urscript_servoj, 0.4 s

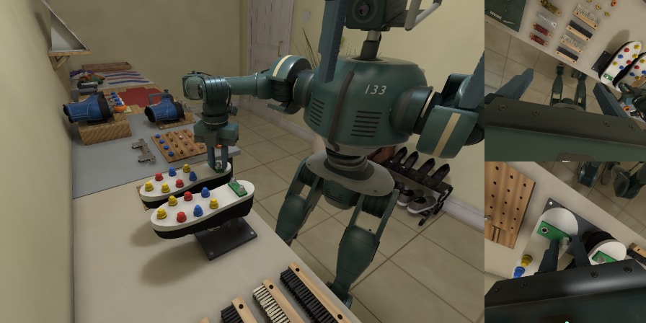R joints 80 61 -71 128 -87 101 -142, 352 -230 174, 0 1 -100, -46 89 1, 26. L joints 148 15 -130 60 -34 105 -148, 470 151 481, 0 0 -100, 0 -100 0, 110. Torso joints 369. Base. Camera 728 203 527, -63 -58 -52, -68 74 1
servoj([1.3972, 1.0722, -1.2317, 2.2280, -1.5138, 1.7609, -2.4766]) # right
rq_move(195) # right
servoj([2.5831, 0.2546, -2.2736, 1.0391, -0.5968, 1.8350, -2.5866]) # left
rq_move(0) # left
set_torso([0.369])
set_base([0.000, 0.000, 0.0000])

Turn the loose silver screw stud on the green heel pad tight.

servoj([1.3963, 1.0692, -1.2315, 2.2300, -1.5174, 1.7659, -2.5149]) # right
rq_move(255) # right
